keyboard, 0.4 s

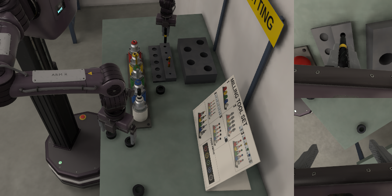R -109 863 538, -1 100 0, 90 1 -44, 110. L 101 1048 1339, 1 100 0, 98 -1 -18, 15. Base. Camera 1174, -1 78 63, 100 1 0

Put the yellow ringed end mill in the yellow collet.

L> a31 r71 s37 e5 x15
